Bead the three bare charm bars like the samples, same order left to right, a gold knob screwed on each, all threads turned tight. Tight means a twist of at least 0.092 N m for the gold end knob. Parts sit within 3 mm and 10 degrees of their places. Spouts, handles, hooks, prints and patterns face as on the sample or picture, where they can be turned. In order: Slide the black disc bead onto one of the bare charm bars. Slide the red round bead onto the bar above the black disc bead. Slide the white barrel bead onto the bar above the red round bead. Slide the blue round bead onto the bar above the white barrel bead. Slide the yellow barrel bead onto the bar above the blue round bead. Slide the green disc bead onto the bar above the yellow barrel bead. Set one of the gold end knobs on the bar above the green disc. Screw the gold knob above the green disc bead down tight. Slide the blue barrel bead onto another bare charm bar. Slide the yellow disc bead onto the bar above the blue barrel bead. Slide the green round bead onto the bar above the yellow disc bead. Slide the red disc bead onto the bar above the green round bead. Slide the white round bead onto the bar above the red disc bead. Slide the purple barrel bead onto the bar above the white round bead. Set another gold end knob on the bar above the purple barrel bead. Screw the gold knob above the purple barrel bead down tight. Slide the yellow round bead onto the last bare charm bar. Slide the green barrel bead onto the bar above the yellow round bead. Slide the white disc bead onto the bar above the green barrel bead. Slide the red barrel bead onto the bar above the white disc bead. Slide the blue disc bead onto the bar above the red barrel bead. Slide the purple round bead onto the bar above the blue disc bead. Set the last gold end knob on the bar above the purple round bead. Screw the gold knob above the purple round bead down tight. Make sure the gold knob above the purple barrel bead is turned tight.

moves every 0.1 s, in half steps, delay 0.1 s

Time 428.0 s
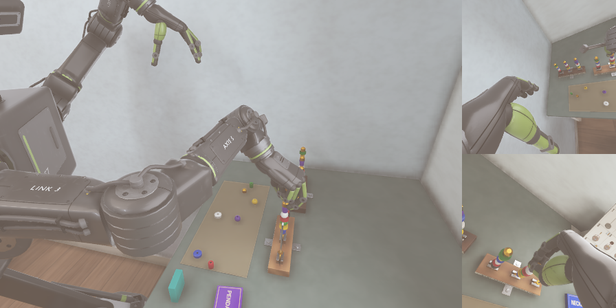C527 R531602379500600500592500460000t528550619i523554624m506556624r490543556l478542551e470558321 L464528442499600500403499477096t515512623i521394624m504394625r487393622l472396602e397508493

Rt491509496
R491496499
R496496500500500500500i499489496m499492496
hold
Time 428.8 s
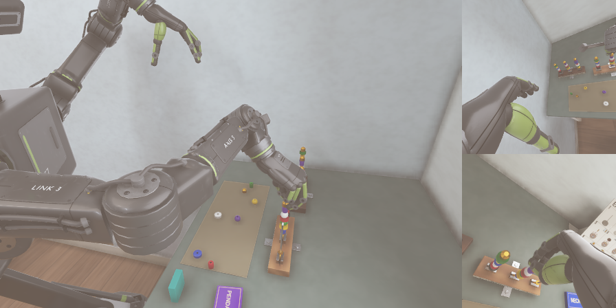C527 R531602379500600500591500459000t528550620i523556625m506554623r490543556l478542551e470558322 L464528442500600500403500477096t515512623i521394624m504394625r487393622l472396602e397508493

Ri498487495
Rt491509495i498488496
Rt494508496
Rt494504497i498492497m499496498r500500501l500500501
Rt492491501i499501499m500504500r500498503
Rt490478504i500511501m500512502r500498506l501498505
Rt490474504i501514501m500514502l501498507
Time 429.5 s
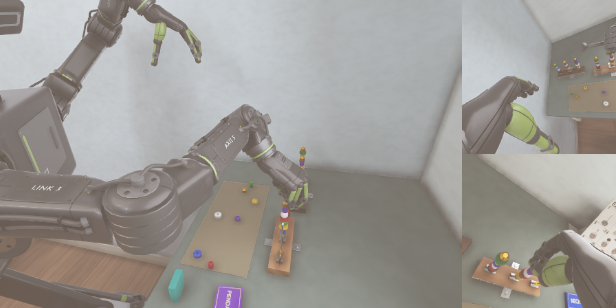C527 R532601379501600501591500459000t526547618i523559625m506558623r490541559l478541553e470558322 L464528442499600500403500477096t515512623i521394624m504394625r487393622l472396602e397508493

Rt488472506i501510501m500510502l501498506
Rt487477504r500500502l500499504
Rt494494502r500500502l500500502
Rt500503500i500499499r500500502
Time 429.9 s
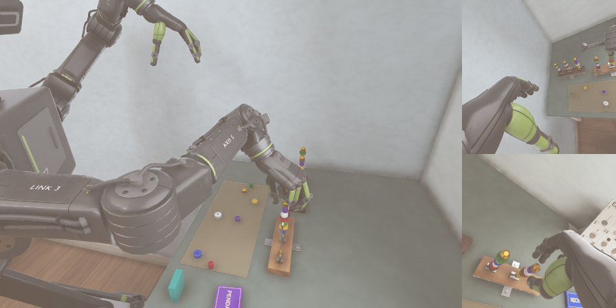C527 R531602378500600500591500459035t513518624i524569626m506567625r490540563l478539559e470558322 L463528442500600500403500477096t515512623i521394624m504394625r487393622l472396602e397508493

Rt502507500r500500502
Rr500500502
Rt501503500
Ri500499500
Rm500499500
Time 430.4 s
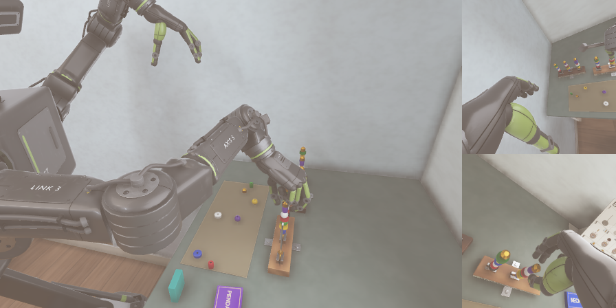C527 R531602379500600500591500459027t515526624i524568625m506567625r490540566l479539560e470558322 L464528442500600500403500477096t515512623i521394624m504394625r487393622l472396602e397508493

R496498500500494500500t500502500i500498500
R494498500501486502500t501510498i499495499m500495498r500500498l500500498
R494498500499462503500t501505499i500497499m500497499r500499500l501500500
R494498500501428502500t501512497i499494498m500494498r500500498l501500498
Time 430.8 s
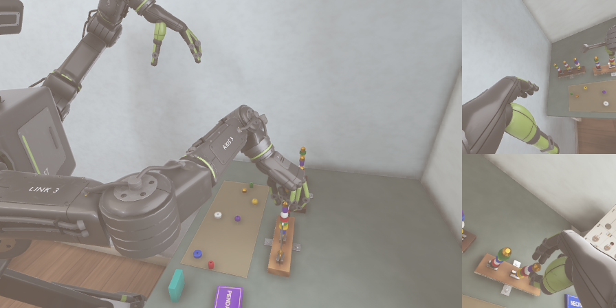C527 R530602379499600500596501472017t516532623i523564625m506564624r490540565l479539559e469558318 L464528442500600500403500477096t515512623i521394624m504394625r487393622l472396602e397508493

R497498497500406500500t500500501i500499500m500500501r500500501l500500501
R499498496502400499500t500506499i500497500m500497500r500501498l500500498e482506436
R499498498502426499500t499492502i501504501m500504501r500500502l500500501
R499496498502466499500m500503501
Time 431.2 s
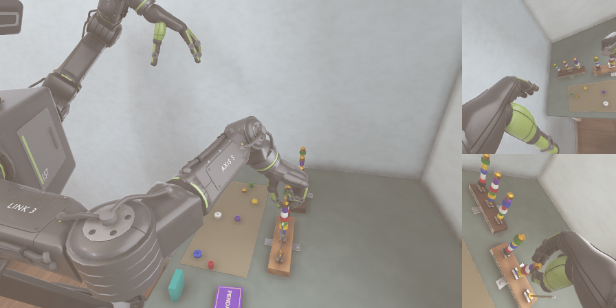C527 R530602379499600500593501536013t516534623i523562624m506562624r490540564l479539558e466560306 L464528441500600500403500477096t515512623i521394624m504394625r487393622l472396602e397508493

hold
Rt500498500
Rt500502500m500499500
Rt500506500i500496500m500495500
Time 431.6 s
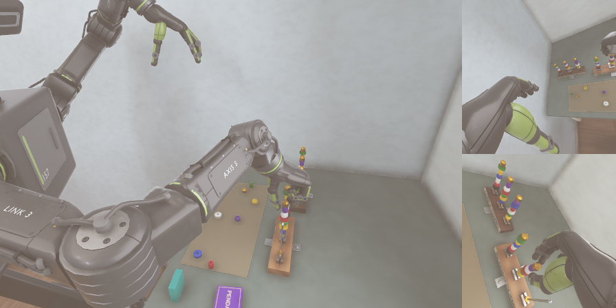C527 R530602379499600500592501540022t515528624i524565625m506565625r490540566l479539559e466560305 L464528442500600500403500477096t515512623i521394624m504394625r487393622l472396602e397508493

R497498499499500498500
Rt500505500m500495500
Rt500505500i500496500m500495500
Rm500497500
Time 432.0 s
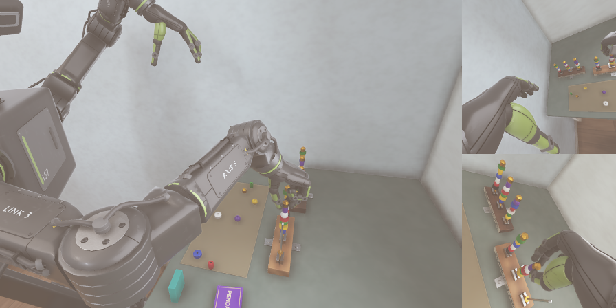C527 R530602379500600500592500540011t515534625i524561625m506560626r490540566l479539559e466560305 L464528442500600500403500477096t515512623i521394624m504394625r487393622l472396602e397508493

Rt500500499i500496500m500500499
Rt500499499i500496500
Rt500504499i499500500m500497499
Rt501514497i499497499m500492498r500500498l500500499
Rt502520494i498493497m500490496r500500497l500500497
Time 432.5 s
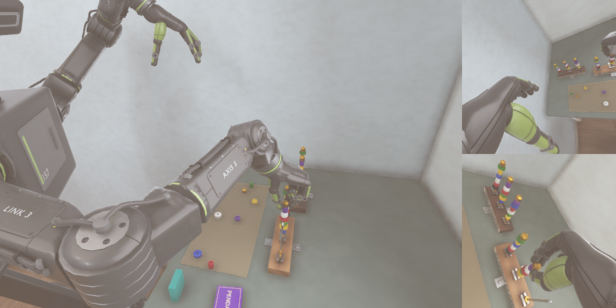C527 R530602379500600500592500540009t515535624i524558625m506559626r490540566l479539559e466560305 L464528442500600500403500477096t515512623i521394624m504394625r487393622l472396602e397508493

Ri499492497r500500497l501500497
Rt501518494m499489496r500500497
R498496501500514500500t501518493i498492497m499489495r500500497l501501498
R498496501500536500500r500500497l500500498
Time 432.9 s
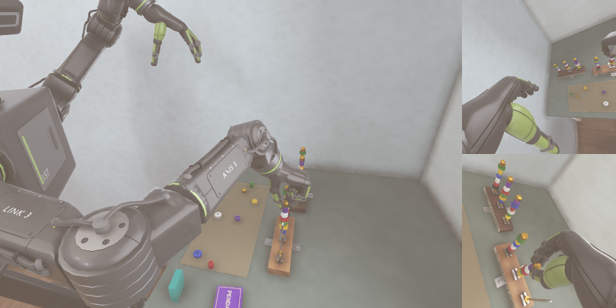C527 R530602379499600500593501536007t516536624i524558625m506558626r490540562l479539556e466560305 L464528442500600500403500477096t515512623i521394624m504394625r487393622l472396602e397508493

R498496501502552499500t501519493r500500497l500500498
R498496501501556497500i498491497r500500497l500500498
R498496501499542498500t503521492m499489495l500501498
Rt504522491r500501498l500501498
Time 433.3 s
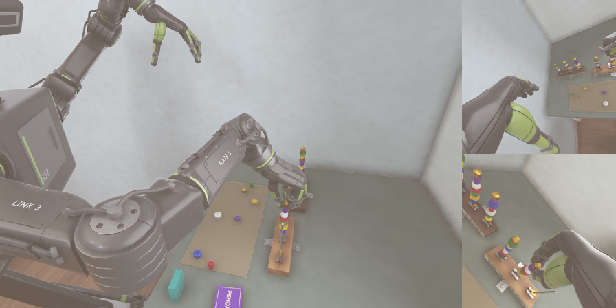C527 R530602379500600500600500501006t513537624i523557625m506558625r490540559l479540553e468559311 L464528442500600500403500477096t515512623i521394624m504394625r487393622l472396602e397508493

Rm499488494
Rt506524490i499491496m500487493r500501499l500501499
Rt507523490r499501499l500501499
R499496498500510500500
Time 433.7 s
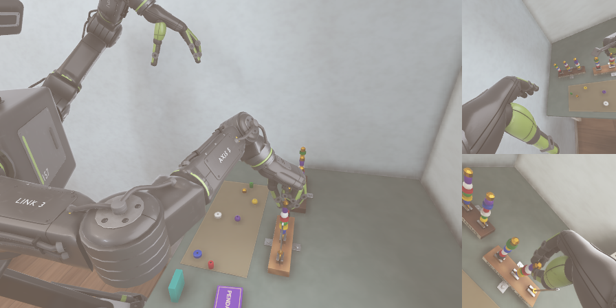C527 R530602379500600500600500499005t513537624i524556624m507558625r490541557l478541551e468559311 L464528442500600500403500477096t515512623i521394624m504394625r487393622l472396602e397508493

R500496500500522500500r500501499
R498494501500522500500e506490521
hold
Rt508523490i497493497m498486493r499501499
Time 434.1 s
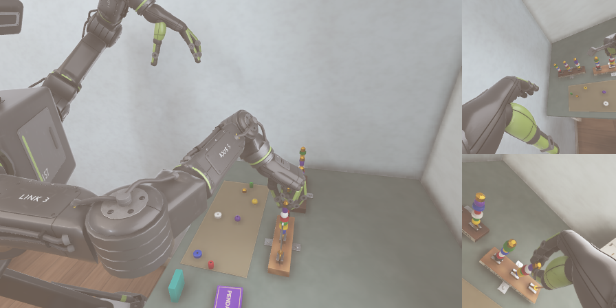C527 R530602379500600500599500487005t512537624i525555624m507558625r490542556l478542551e469558314 L464528442500600500403500477096t515512623i521394624m504394625r487393622l472396602e397508493

hold
hold
R499494498500510500500
R499494498500522500500
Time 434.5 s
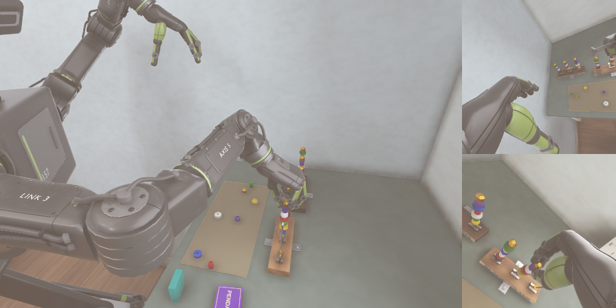C527 R530602379500600500599500485005t512538624i524556624m505558625r489543556l478542551e469558315 L464528442500600500403500477096t515512623i521394624m504394625r487393622l472396602e397508493

R499494498500522500500t510523491i498492497
R499494498500512500500
hold
hold
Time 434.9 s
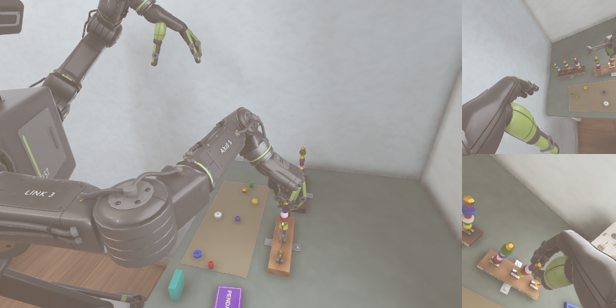C527 R530602379500600500597500475005t511537624i524556624m505558625r489543556l478542551e469558317 L464528442500600500403500477096t515512623i521394624m504394625r487393622l472396602e397508493

R499496498500508500500
R497496499500516500500t512524490
hold
hold
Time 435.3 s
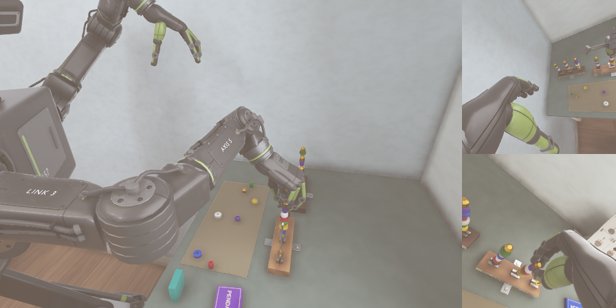C527 R530602379500600500595500468004t512538624i524557625m505557625r489543556l478542551e469558319 L464528442500600500403500477096t515512623i521394624m504394625r487393622l472396602e397508493

Rt506523491m500489495
hold
Rt506522491
R499496498500498500500t506515495i498495498m501494497r500499502l500499501
R499496498500492500500t505501499i499503500m501502499r501498506l500499503
R500496500500484500500t505491501i500508501m501508501l501497506
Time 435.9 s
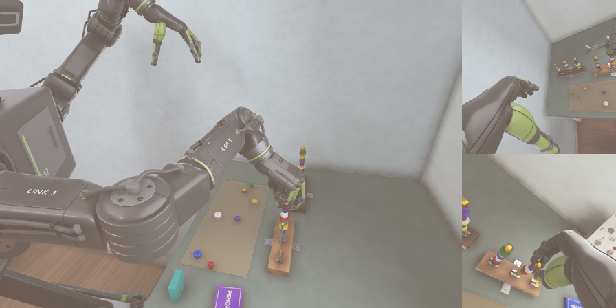C527 R530602379500600500596500471006t511537624i524558625m505558625r490541558l478541552e469558318 L464528442500600500403500477096t515512623i521394624m504394625r487393622l472396602e397508493

R500496500500476500500t504490501i500508501m501508501l501498507
R498498501500462500500t503491500i500506500m501507500r500500502
R496500500500448500500t501496500i499502500m500502500r500500502
R496500500500442500500t500499500e488502457
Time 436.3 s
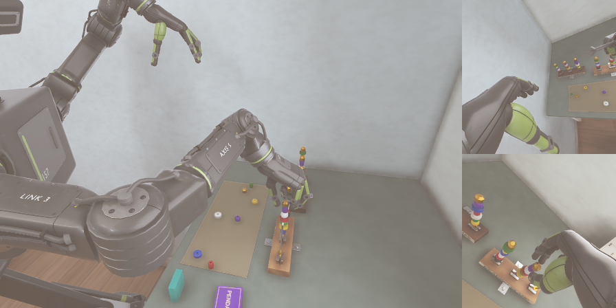C527 R530602379500600500600500498024t515527624i524566625m506566625r490541563l479539559e468559312 L464528442500600500403500477096t515512623i521394624m504394625r487393622l472396602e397508493

R497500499500444500500t500501500i500499500r500500502
R497498499500466500500r500500502
R497500499500488500500
Rr500500502
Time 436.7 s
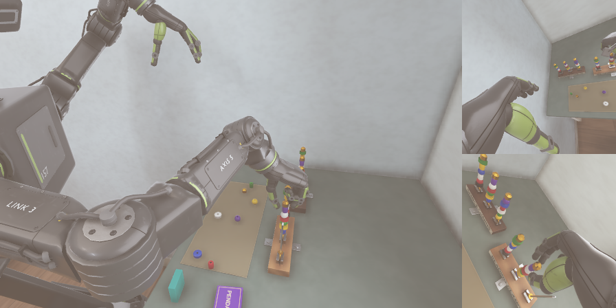C527 R530602379500600500597500525023t515528624i524565625m506565625r490540565l479539559e467559307 L464528442500600500403500477096t515512623i521394624m504394625r487393622l472396602e397508494

hold
Rt500505500i500495500m500495500
R499496498501500502500
Rt500505500i500495500m500495500
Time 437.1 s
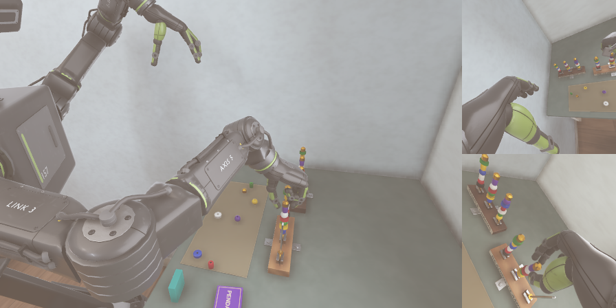C527 R530602379500600500597500525016t515531624i524562625m506562626r490540566l479539559e466559307 L464528442500600500403500477096t515512623i521394624m504394625r487393622l472396602e397508494

R497496499503500501500t500504500i500495500m500495500
Rt500504500i500495500m500495500
R497498499t500504500i500494500m500499500
Rt500505499i499497499m500497498r500500499
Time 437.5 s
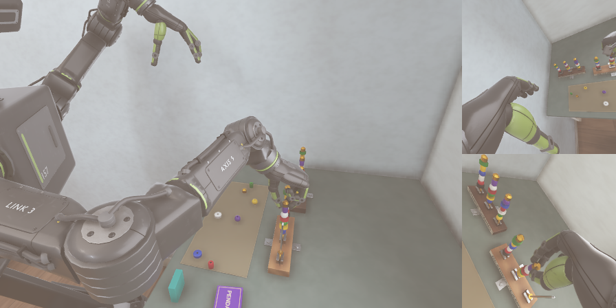C527 R530602379499600501597501525009t516534625i524557626m506559626r490540566l479539559e466559307 L464528442500600500403500477096t515512623i521394624m504394625r487393622l472396602e397508494

Rt501514495i498494497m500492496r500500497l500501498
Rt501517493i498493496m500490495l501500497
Ri498492497m500491496r500500497l501501497
Rt501515494r500500497l501501498
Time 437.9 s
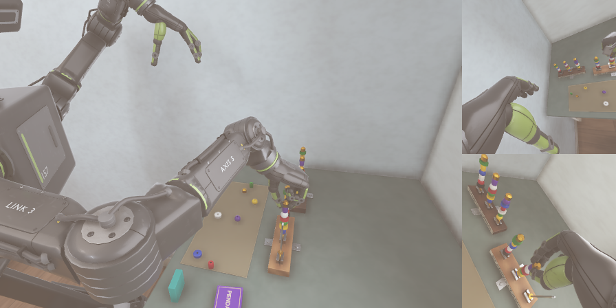C527 R530602379499600501597501525007t516536624i524557625m506558625r491540563l479539557e466559307 L464528442500600500403500477096t515512623i521394624m504394625r487393622l472396602e397508494

Rl500500498
R498496501500504500500r499500497l500500498
R498496501500524500500
R497496499500544500500r500500497l500501498
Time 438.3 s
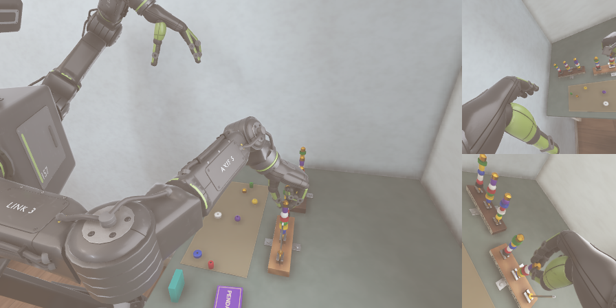C527 R530602379499600501599501517007t516536624i524557625m507558625r490540560l479540554e467559308 L464528441500600500403500477096t515512623i521394624m504394625r487393622l472396602e397508494

R497496499498554501500
R497496499498552501500e511490541
R497496499499532498500r500501498l500501498
R497496497500512500500t505516494m499490495
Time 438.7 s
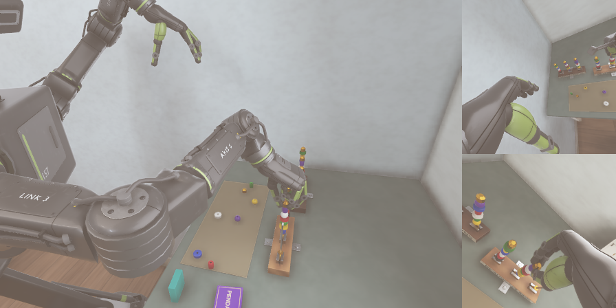C527 R530602379499600501599501484006t512536623i523556625m507559626r490541558l479541552e469558315 L464528442499600500403499477096t515512623i521394624m504394625r487393622l472396602e397508493

Rt507518494i498493497m499489495
Rt507520492i498491496m499487494r499501499
R499496496500502500500t507521492
R499496496500512500500t508521492r499502499
R499494498500524500500
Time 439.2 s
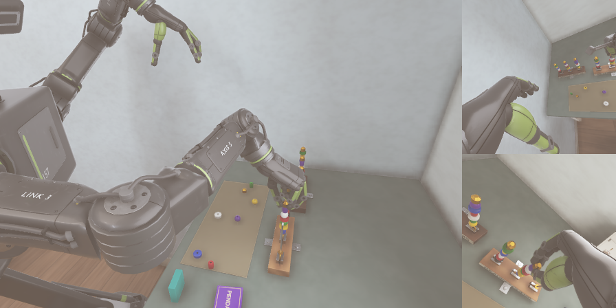C527 R530602379499600501598501481006t512536623i524555625m507559625r490542556l478541551e469558316 L464528442500600500403500477096t515512623i521394624m504394625r487393622l472396602e397508493

R499494498498518501500
hold
R499496496t509522491m498486493
hold
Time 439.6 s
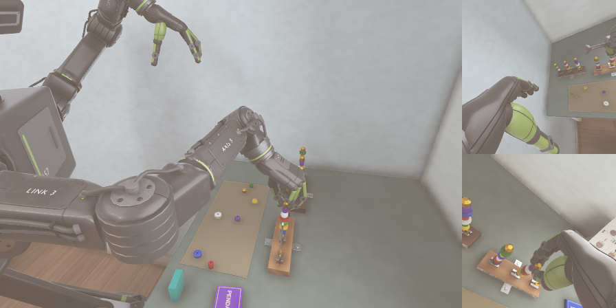C527 R530602379499600500596501471006t512536624i524555625m507559626r489543556l478542551e469558318 L464528442500600500403500477096t515512623i521394624m504394625r487393622l472396602e397508493

R499496496500502500500
R499496496500508500500t510522491
R499494496500514500500
R500494496500512500500
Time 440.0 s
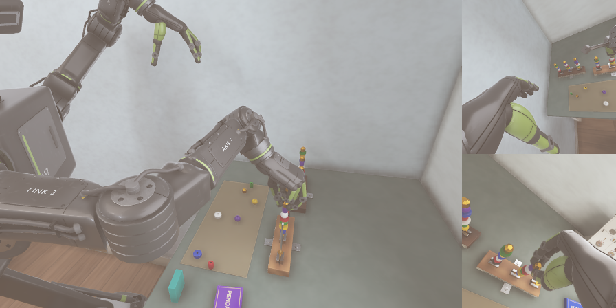C527 R530602379499600500595501468005t513537623i524555625m505559625r489543556l478542551e470558320 L464528442500600500403500477096t515512623i521394624m504394625r487393622l472396602e397508493

hold
R498494494
Rt500520492i498492497m500486493
R497496497t494514494i498492497m500487494
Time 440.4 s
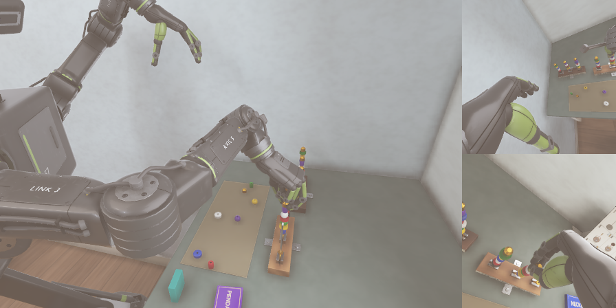C527 R531602379499600500593501464000t525548620i523553624m505558625r489543556l478542551e470558320 L464528442499600500403499477096t515512623i521394624m504394625r487393622l472396602e397508493

Rm500489495
Ri498490496
hold
Rt495509496
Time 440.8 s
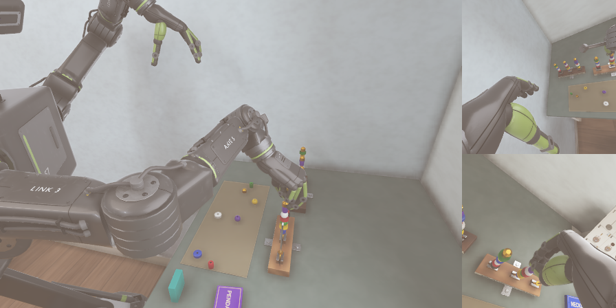C527 R531602379499600500593501464000t526549619i523555625m506556625r489543556l478542551e470558320 L464528442500600500403500477096t515512623i521394624m504394625r487393622l472396602e397508493

Rt494503499i499493497m500492496r500499502l500500501
Rt491490503i500503500m500502499r501497503l501498503
Rt490478504i500511500m500509500r500498508l501498505
Rt489475504i500511500m500511500r500499505l501498507
Rt487474505m500509501r500500503
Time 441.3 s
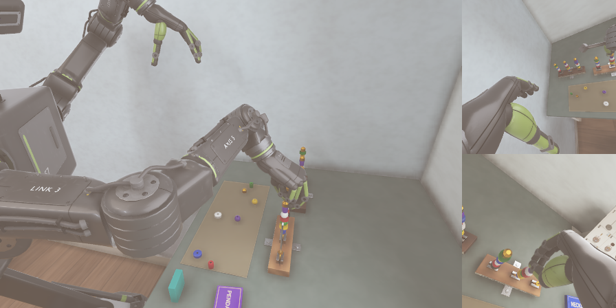C527 R531602379499600500593501464016t520533623i523565625m506564625r490540562l479539556e470558321 L464528442500600500403500477096t515512623i521394624m504394625r487393622l472396602e397508493

Rm500504500r500500502
Rt499498500r500500502
Rt502503500r500500502l500500501
R498500501t502505500i500499500r500500502
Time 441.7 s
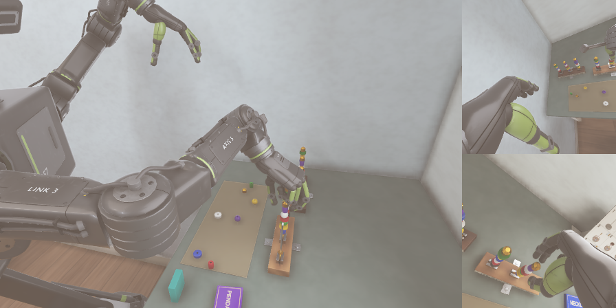C527 R530602379499600500593501464030t514523624i523568625m506568625r490540565l479539559e470558320 L464528442500600500403500477096t515512623i521394624m504394625r487393622l472396602e397508493

hold
hold
hold
R499496496500492500500t500502500i500498500m500497500
R499496496502478499500t500505499m500498500
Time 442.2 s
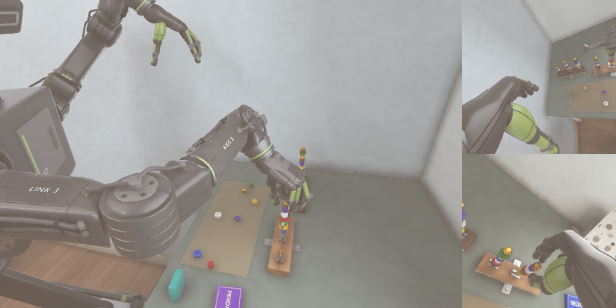C527 R530602379499600500594501465026t515527624i523567625m506568625r490540566l478539560e470558320 L464528442500600500403500477096t515512623i521394624m504394625r487393622l472396602e397508493

R497498497502446499500t500501500m500498500
R497498497500424500500t501507498i500496499m500497499r500500499l500500499
R499496496499444498500t500499500i501500500m500499500r500500501l501500500
Rr500500501
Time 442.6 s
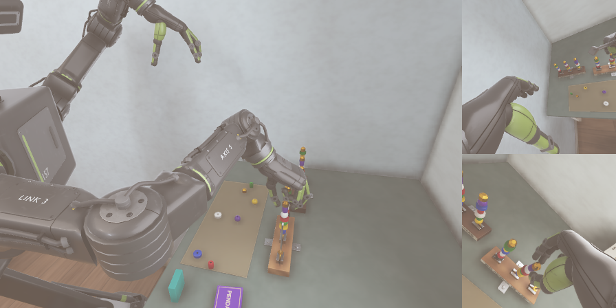C527 R530602378499600500600501505018t515532623i523564625m506564624r490540565l478539559e467560310 L464528442500600500403500477096t515512623i521394624m504394625r487393622l472396602e397508493

R498498501502496499500m500501501r500500501
Rt500498501
hold
Rt500504500i500495500m500495500
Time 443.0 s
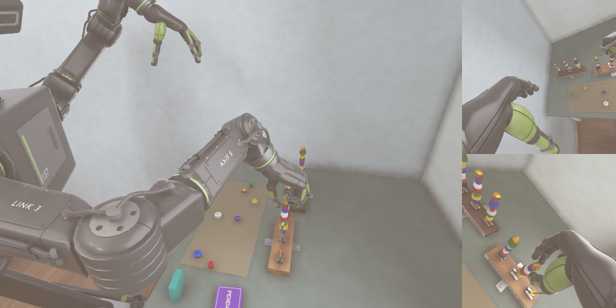C527 R530602379499600501600501509022t515528624i524565625m506565625r490540566l479539560e467560309 L464528442500600500403500477096t515512623i521394624m504394625r487393622l472396602e397508493

R497498499t500505500
R496500501498500501500t500505500i499495500m500495500
Rt500504500i499495500m500495500
Rt500504500i500495500m500495500
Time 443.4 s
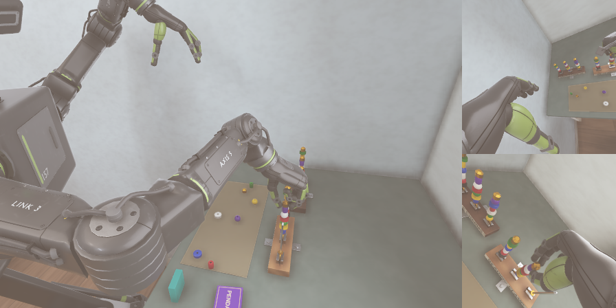C527 R530602379499600500600501509012t515533624i524560625m506560626r490540566l479539560e467560310 L464528442500600500403500477096t515512623i521394624m504394625r487393622l472396602e397508493

Rt500504500i500494500m500500499
Rt500505498i499497499m500497498r500500499
Rt501515494i498494497m500492496r500500497l500500498
Rt502518493i498492496m499490496l500500497
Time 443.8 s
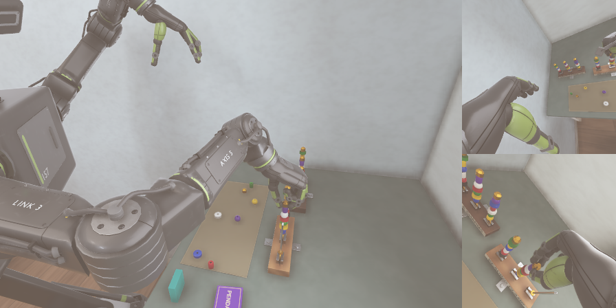C527 R530602379499600500600501509008t515535624i524557626m506559625r490540566l479539560e467560310 L464528442500600500403500477096t515512623i521394624m504394625r487393622l472396602e397508493

Rr500500497
Rt502517494i498491497r500500497l501500497
Rm500491496r500500497
R497496499500504500500r500500497l501501498
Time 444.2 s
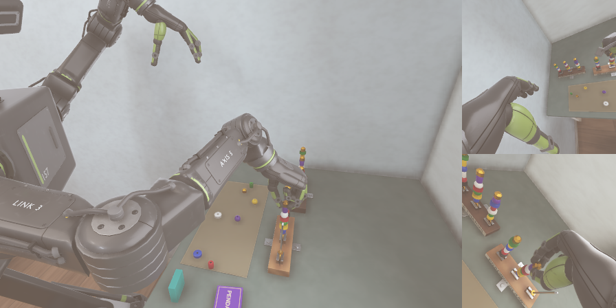C527 R530602379499600500600501509006t515536624i523557625m505557625r490540562l479539556e467560310 L464528442500600500403500477096t515512623i521394624m504394625r487393622l472396602e397508493

R497496499500524500500r500500497l500500498e504494516
R497496499500544500500
R498496501499554498500t502518493i498490496r500501497l500500498
R497496499499552498500l500501498
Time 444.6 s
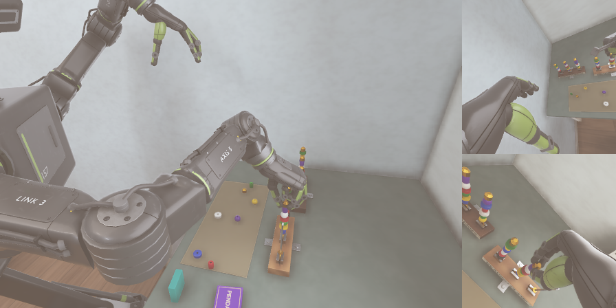C527 R530602379499600500599501487006t513536624i523556625m506558625r490540559l479539553e469559316 L464528442500600500403500477096t515512623i521394624m504394625r487393622l472396602e397508494

R497496499500534500500t506521492m500488495
Rt508523491i498490496m500486493r499501499l500501499
Rt509524490i498490496m499484493l500501499
Rm498484492r500501499
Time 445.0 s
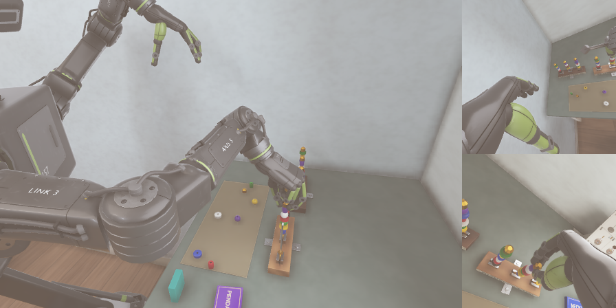C527 R530602379499600500595501468006t511537623i524555625m507559626r490541557l479540552e469559319 L464528442500600500403500477096t515512623i521394624m504394625r487393622l472396602e397508494

R499496496500502500500r500502499l500501499
R499496496500516500500e504490518
R501494497500528500500t506524490i497489495m502490495
R501494497498522501500
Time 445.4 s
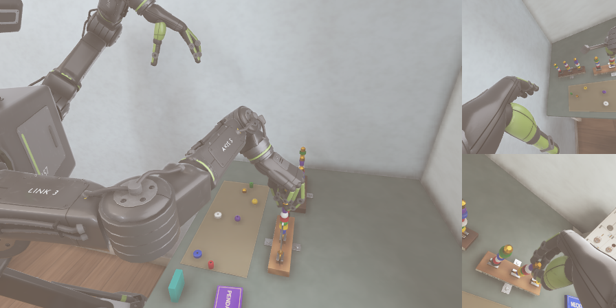C527 R530602379499600500592501461003t513537623i524556625m504554624r490543556l478542551e470558322 L464528442500600500403500477096t515512623i521394624m504394625r487393622l472396602e397509493

hold
hold
hold
R501496502501516497500
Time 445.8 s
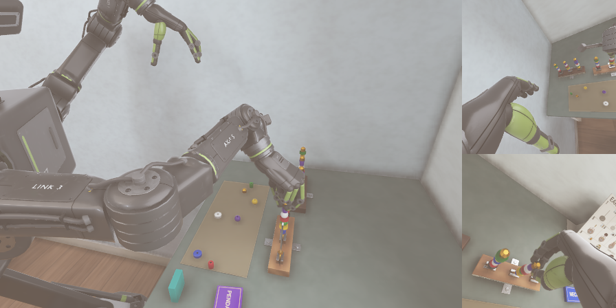C527 R530602378498600500589501454004t513537624i524558625m507554624r490543556l478542551e470558323 L464528441500600500403500477096t515512623i521394624m504394625r487393622l472396602e397508493

R501494502501530497500
R501494504500522500500
hold
hold
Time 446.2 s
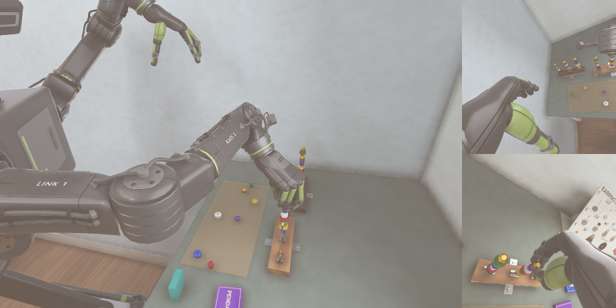C527 R530602378498600499581501442004t511537623i524557625m507554624r490543556l478542551e470558327 L464528442500600500403500477096t515512623i521394624m504394625r487393622l472396602e397508493

R497498499500500500500
hold
hold
hold
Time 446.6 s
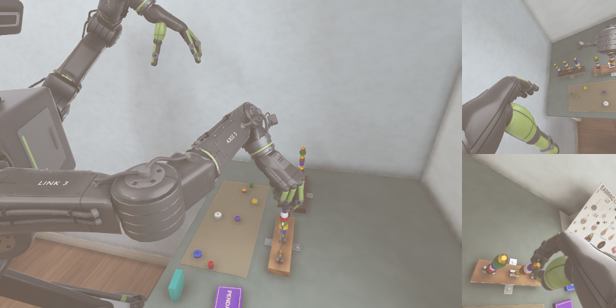C527 R530603378498600499581501442004t511537623i524558625m507554624r490543556l478542551e470558327 L464528442500600500403500477096t515512623i521394624m504394625r487393622l472396602e397508493

R497498499
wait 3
Rt507523490
Rt503511496i499494498m499496498
Rt500499500i500501500m500501500
Rt500498500i500502500m500502500
Rt500496500i500504500m501504500
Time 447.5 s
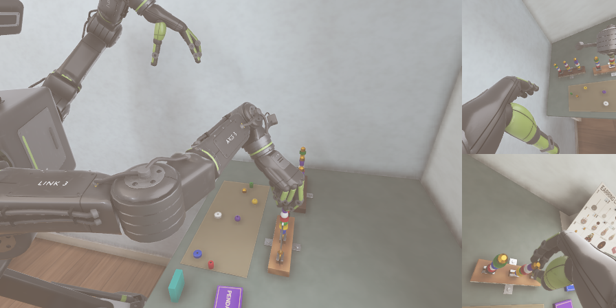C527 R530602378499600499581501442007t511536624i525559625m507555624r490543556l478542551e470558327 L464528442500600500403500477096t515512623i521394624m504394625r487393622l472396602e397508493

Rt501491500i500509500m500511500r500498502l500499502
Rt503491501i499509500m500513501r500499504l500499503
Rt503494501i499505500m499509501r500497504l501498506
Ri499500500m499502501r500499506l500500504
